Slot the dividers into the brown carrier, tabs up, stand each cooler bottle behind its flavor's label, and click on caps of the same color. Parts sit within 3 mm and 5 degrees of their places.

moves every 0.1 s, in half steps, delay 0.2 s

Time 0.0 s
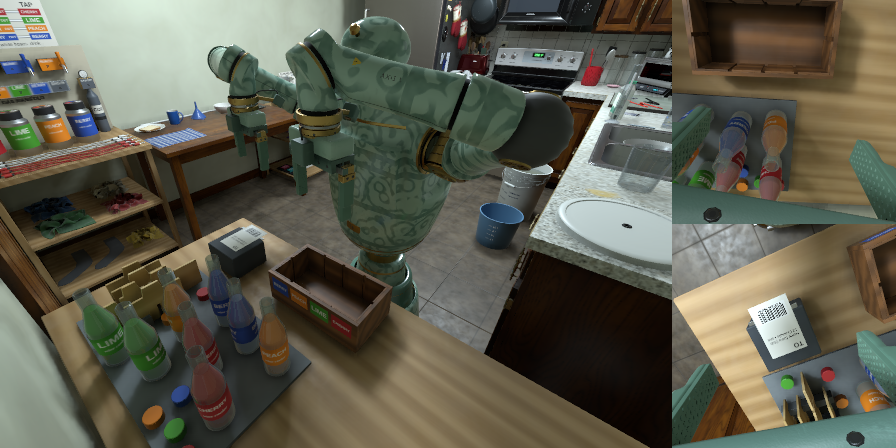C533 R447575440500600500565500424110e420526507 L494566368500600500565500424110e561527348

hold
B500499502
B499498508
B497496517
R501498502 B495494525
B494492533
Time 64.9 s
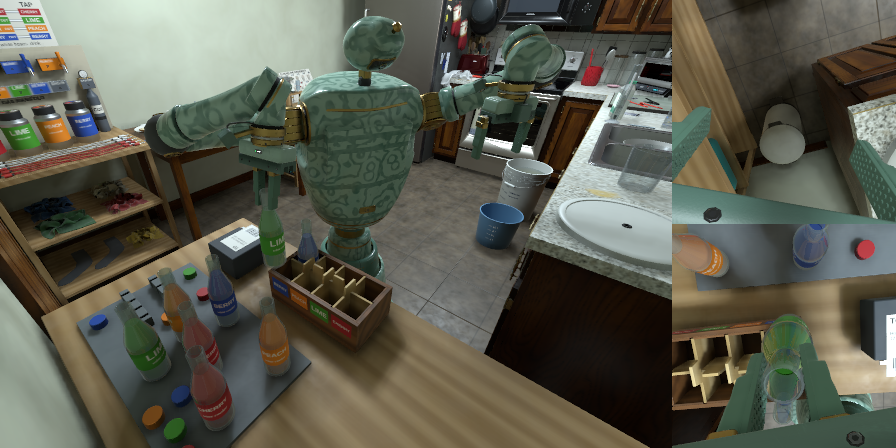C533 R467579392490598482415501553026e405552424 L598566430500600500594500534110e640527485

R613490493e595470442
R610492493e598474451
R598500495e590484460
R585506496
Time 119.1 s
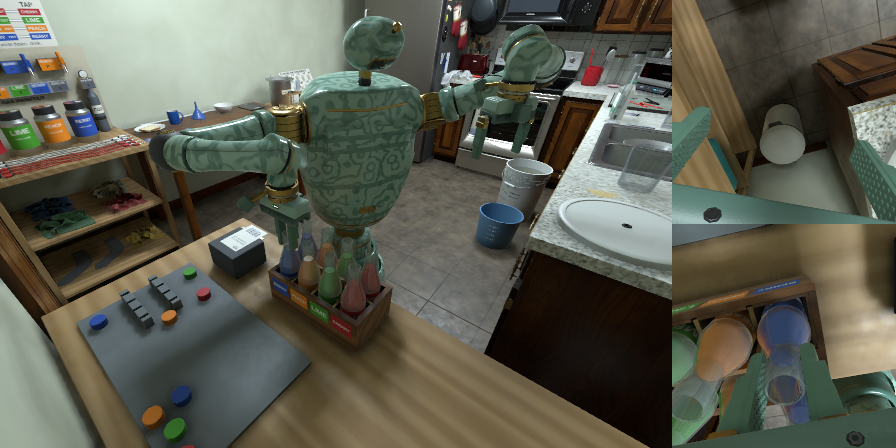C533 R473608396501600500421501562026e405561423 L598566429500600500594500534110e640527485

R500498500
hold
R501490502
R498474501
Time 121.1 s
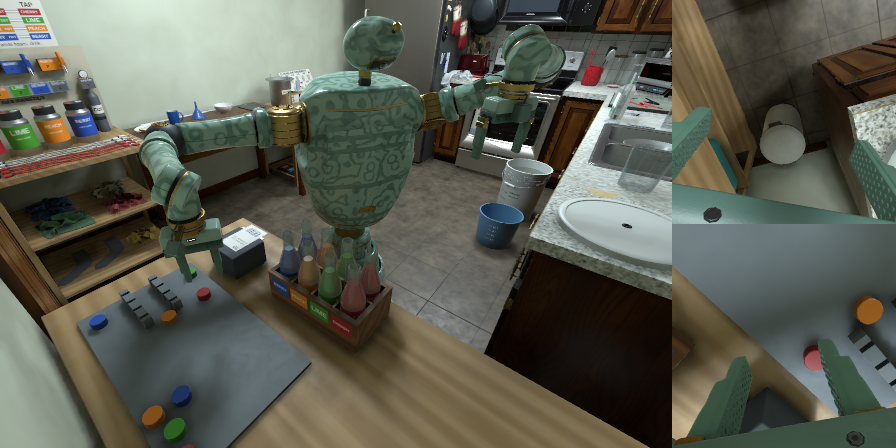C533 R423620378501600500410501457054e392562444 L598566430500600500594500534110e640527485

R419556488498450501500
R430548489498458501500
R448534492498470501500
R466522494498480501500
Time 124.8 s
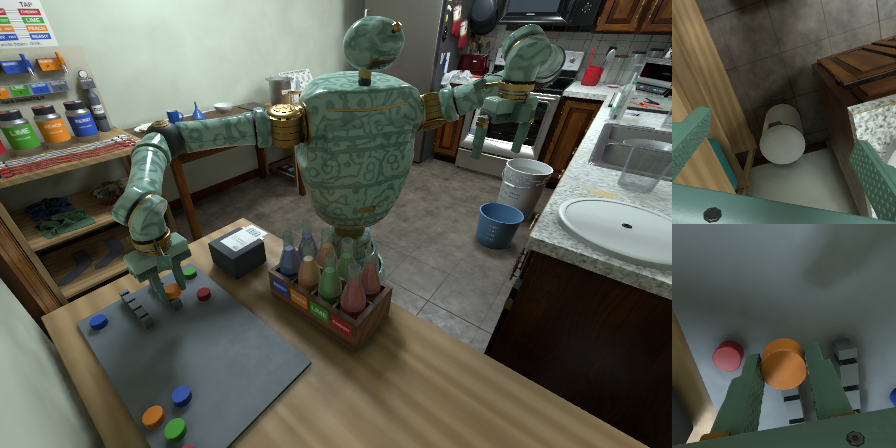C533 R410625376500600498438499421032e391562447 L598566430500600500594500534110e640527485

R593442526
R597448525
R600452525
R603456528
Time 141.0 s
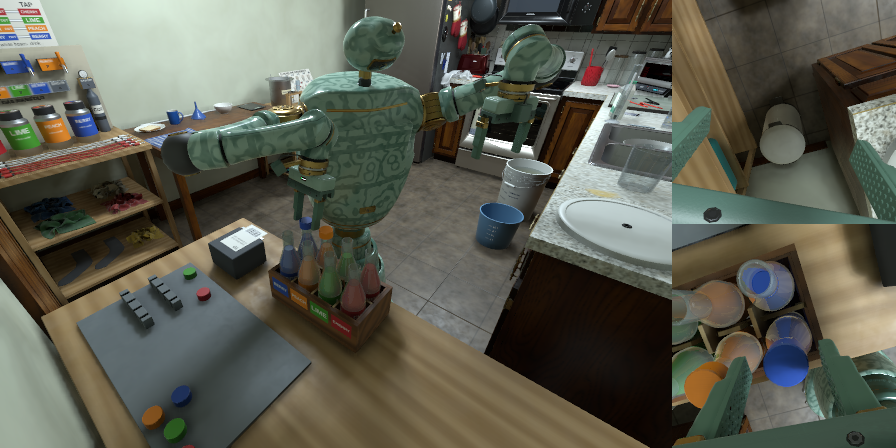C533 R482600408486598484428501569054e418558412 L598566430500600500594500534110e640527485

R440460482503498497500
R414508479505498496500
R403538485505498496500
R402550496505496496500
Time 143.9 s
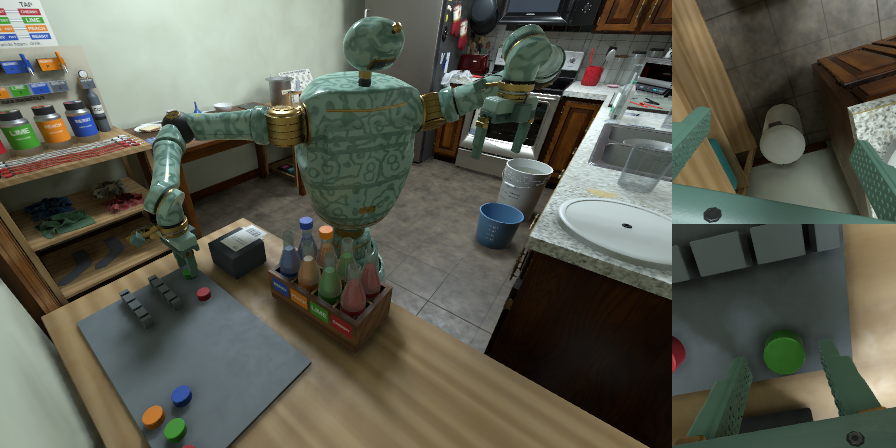C533 R399644412501600499422501562054e385564479 L598566430500600500594500534110e640527485

hold
R498500501
R498500501500500500460
R498500501500500500460
R501498502500500500460
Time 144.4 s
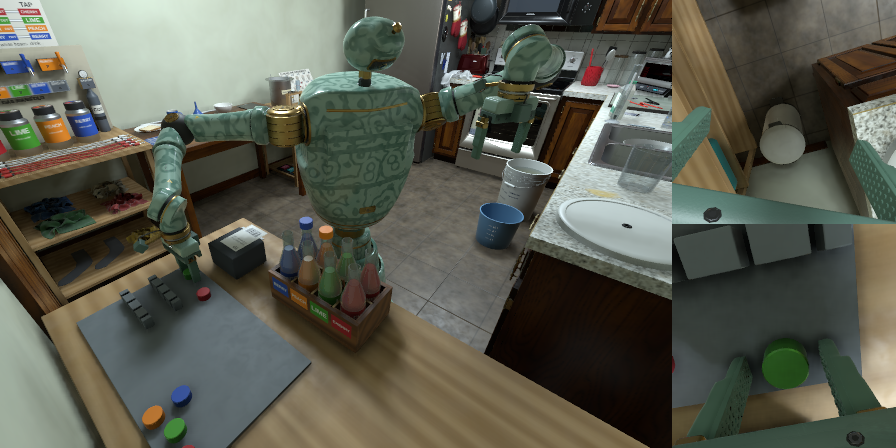C533 R399647412501600499422501562054e385565478 L598566430500600500594500534110e640527485

R501498502500500500490
R500500500500500500490
R500500500500500500490
hold
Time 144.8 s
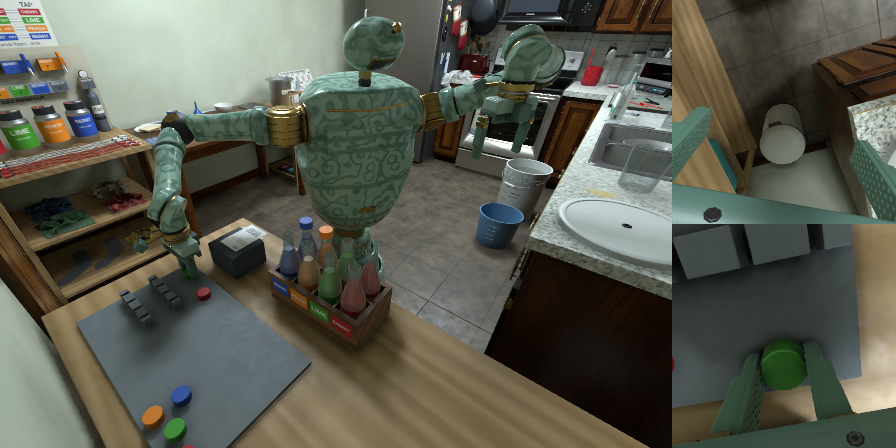C533 R399648412501600499422501562032e385565478 L598566430500600500594500534110e640527485

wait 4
R500482500e501506510
R503460500
R514430498
R527410495
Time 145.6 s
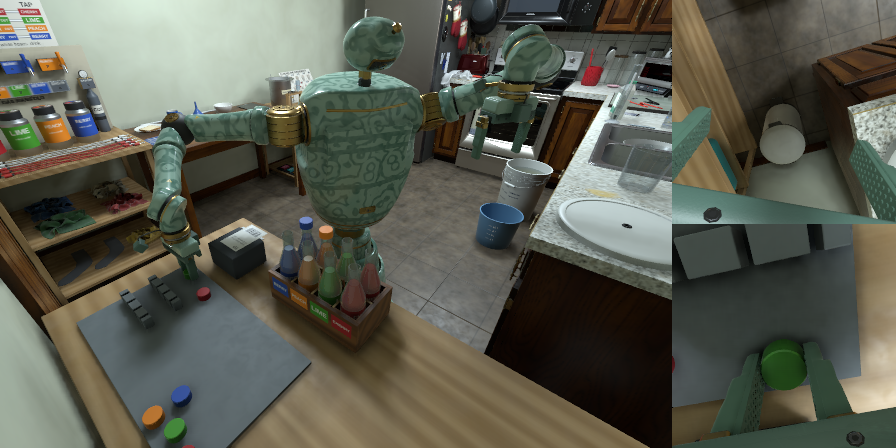C533 R399646412501600499422501562032e385565479 L598566430500600500594500534110e640527485

R545404491
R562408487e499490477
R575418483e499498462
R585426483
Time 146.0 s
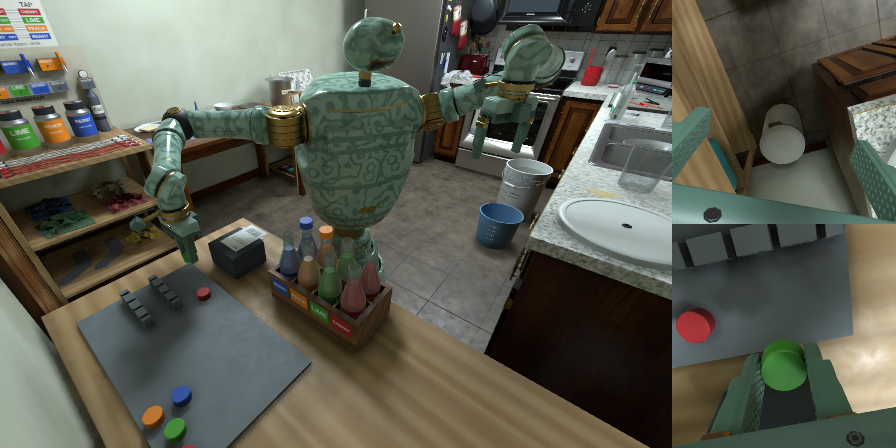C533 R406626411500600499422501562032e385561480 L598566430500600500594500534110e640527485

R594434481
R600440478
R602448478
R602452478
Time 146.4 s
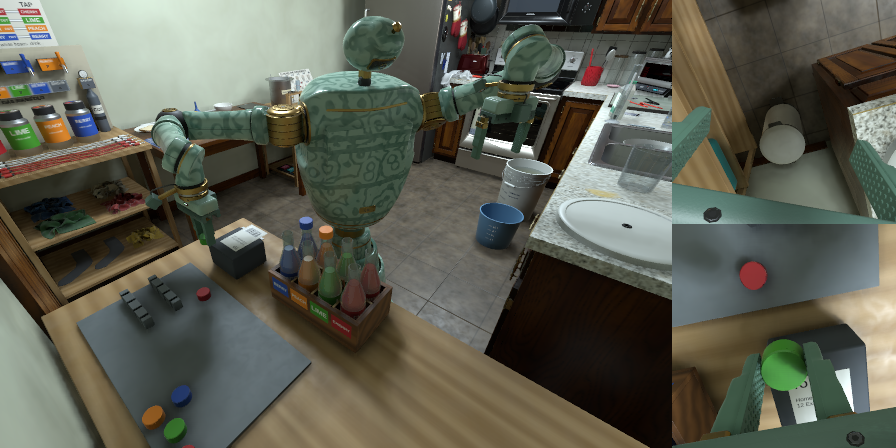C533 R422612408500600499421501562032e385560471 L598566430500600500594500534110e640527485

R604456477
R607460477
R607462477
R605462479e557488397
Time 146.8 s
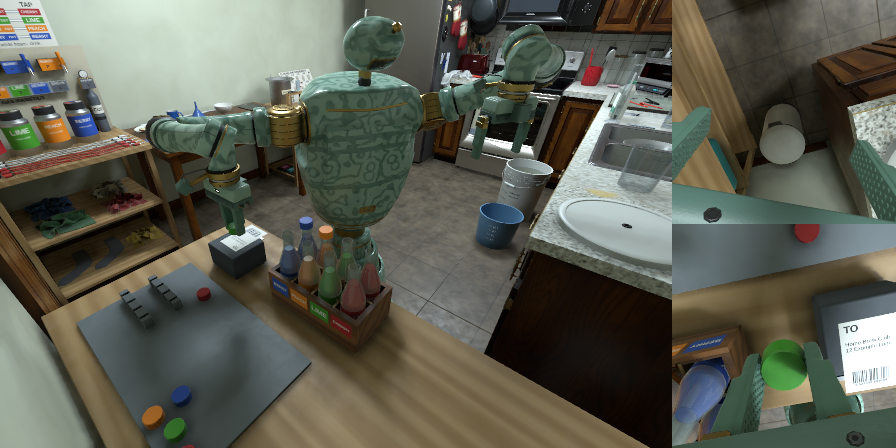C533 R443602403500600499421500562032e389560450 L598566430500600500594500534110e640527485

R605460479
R607460477
R607466477
R607468477
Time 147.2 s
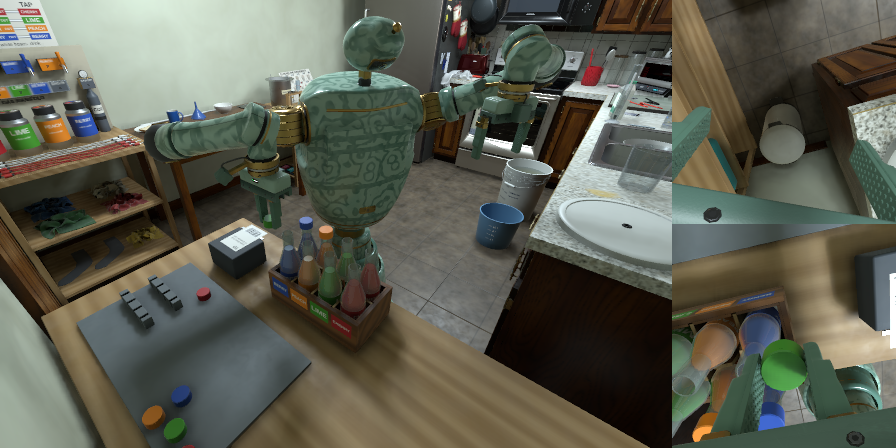C533 R466594398500600500421500562032e402558427 L598566430500600500594500534110e640527485

R608472479
R607478477
R597490481
R581502484
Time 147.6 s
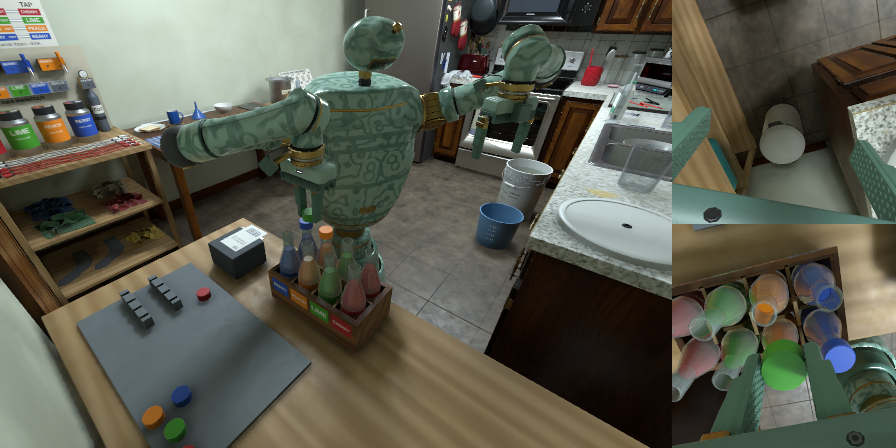C533 R489587393500600500421500562032e422553410 L598566430500600500594500534110e640527485

R551514488
R523520493
R506516498
hold
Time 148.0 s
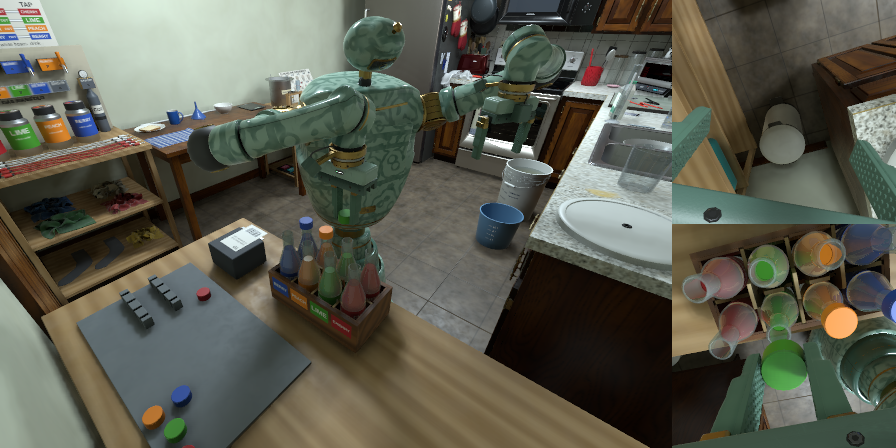C533 R507586390500600500421500562032e438552402 L598566430500600500594500534110e640527485

hold
hold
hold
hold
R497498500
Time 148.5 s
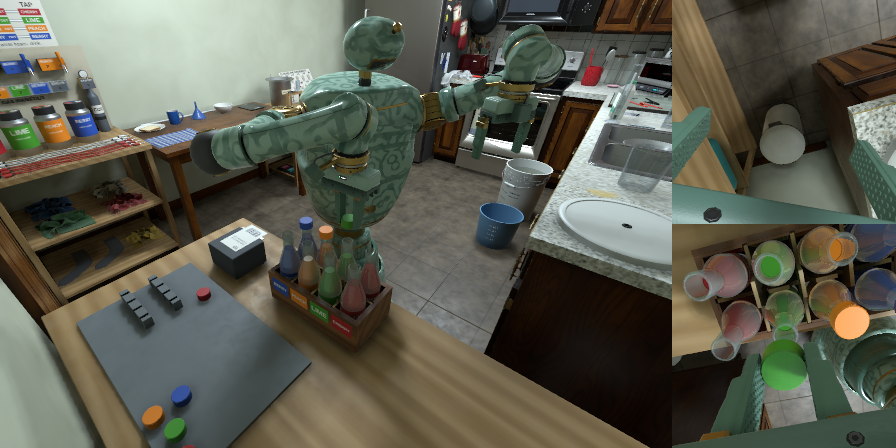C533 R507589390501600500421501562032e438554402 L598566430500600500594500534110e640527485

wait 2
R498500501
hold
R498502501
R498512501
R498526501
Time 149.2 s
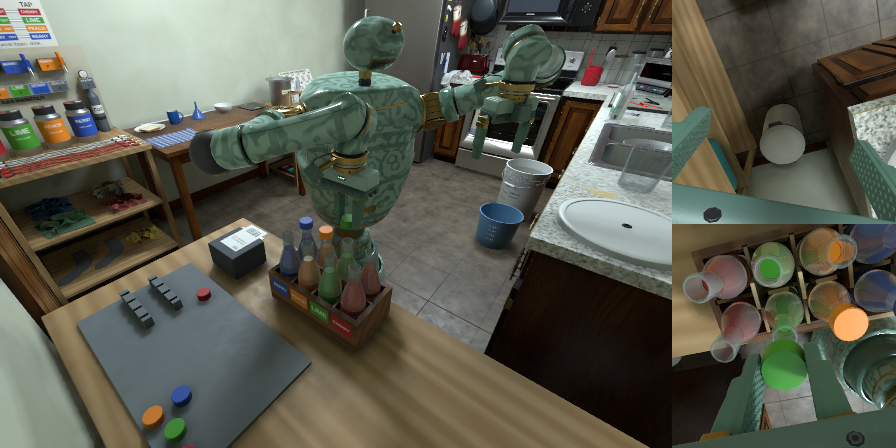C533 R507589390501600500421501562032e438554402 L598566430500600500594500534110e640527485

R498540501
R498546501
R498538501
R500526500
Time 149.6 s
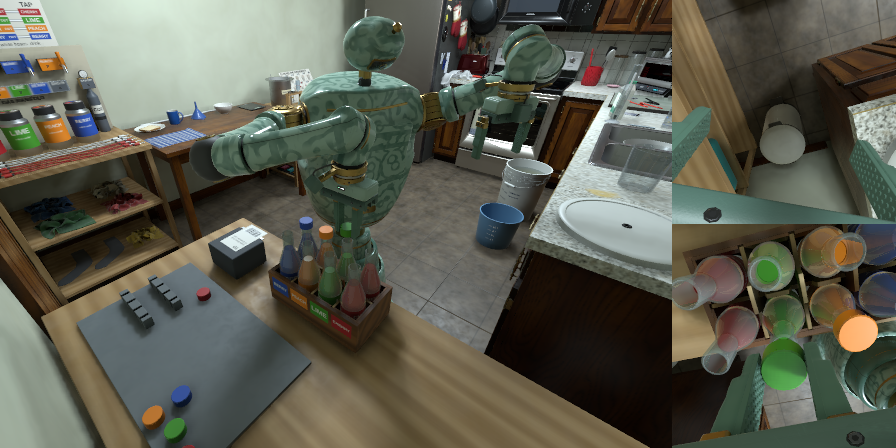C533 R507597390501600500421501562032e437559402 L598566430500600500594500534110e640527485

R501524502
R498530501
R500526500
R498522501
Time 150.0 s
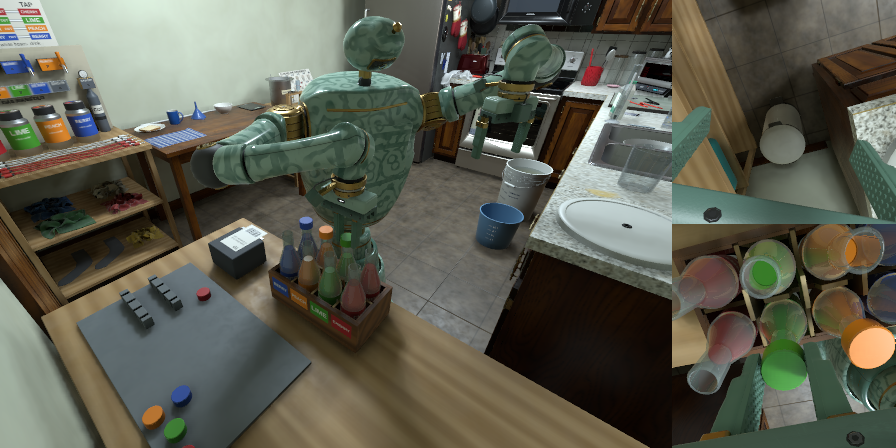C533 R507602390501600500421501562032e436561402 L598566430500600500594500534110e640527485

R498522501
hold
hold
hold
R498516501
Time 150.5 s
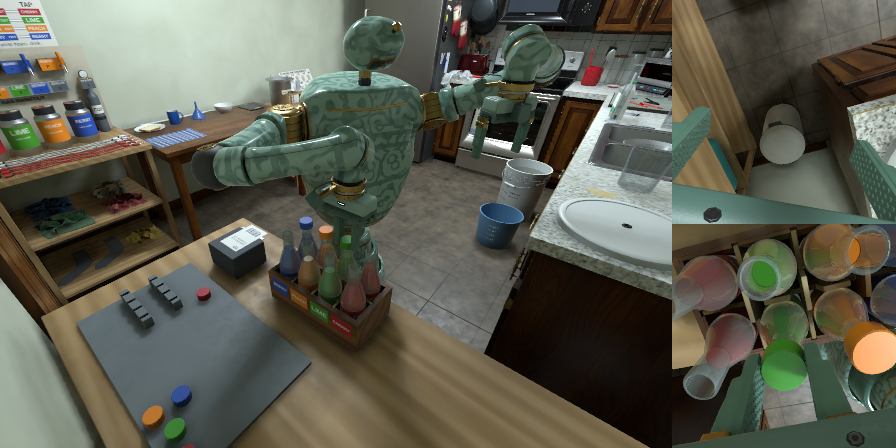C533 R507603390501600499421501562032e436562402 L598566430500600499594500534110e640527485

R500510500
R500504500500500500500
R498500501500500500523
hold
hold
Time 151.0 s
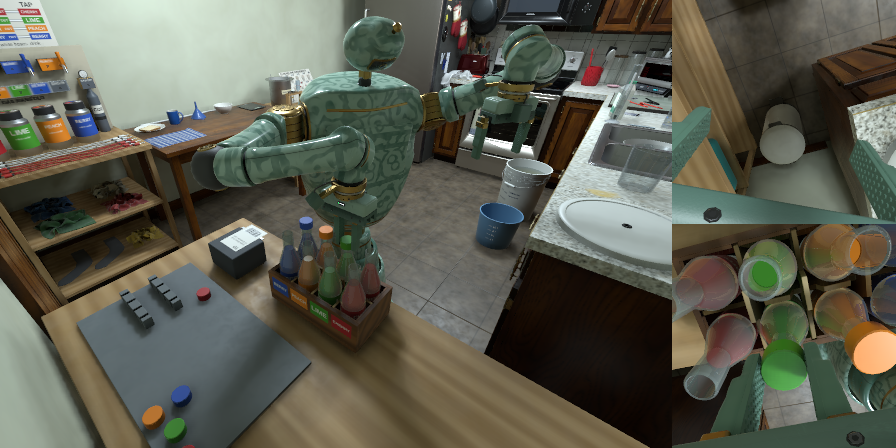C533 R507603390501600499421501562032e436562402 L598566430500600500594500534110e640527485

R500498500
R500494500
R499480498
R495466494498498501500
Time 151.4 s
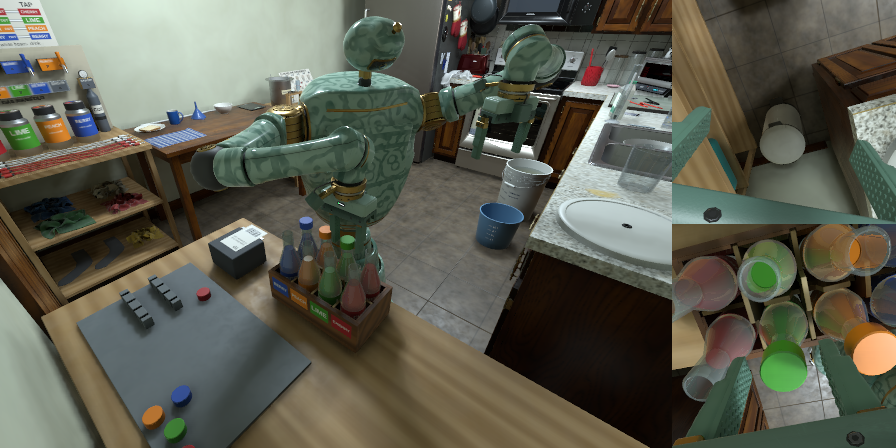C533 R507603389501600500421501562055e436562402 L598566430500600500594500534110e640527485

R474460467495490504500
R451466436492482506500
R436484415490478506500
R432506408490476506500
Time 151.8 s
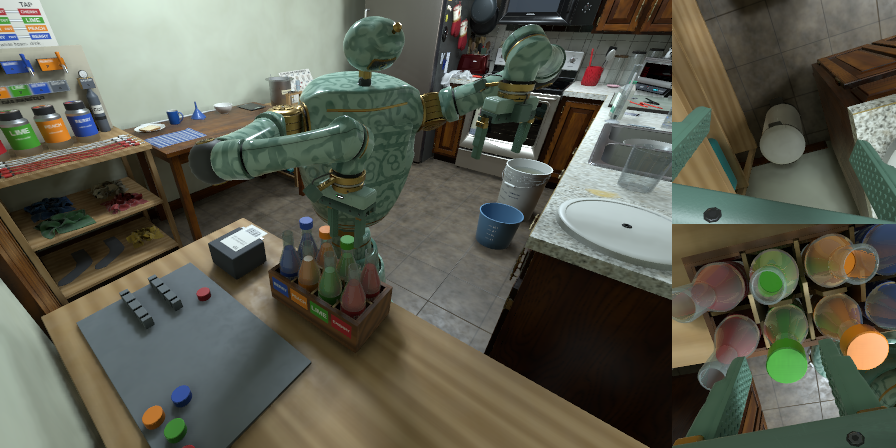C533 R505597386499600498419501559055e435558402 L598566430500600500594500534110e640527485

R429522408488474508500
R428528412485474507500
R423534419485474505500
R418538425485474505500
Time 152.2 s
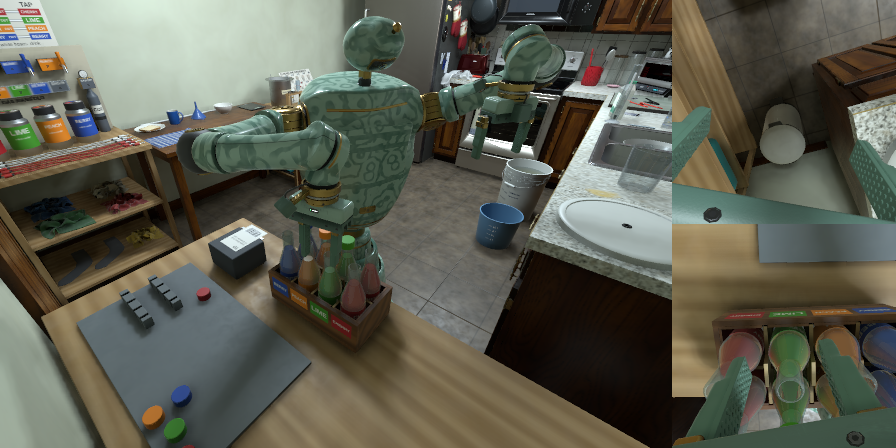C533 R491597367496599490410500544055e429555405 L598566430500600500594500534110e640527485

R415540431485474505500
R413542435484474503500
R411544439484474503500
R411546445484476503500
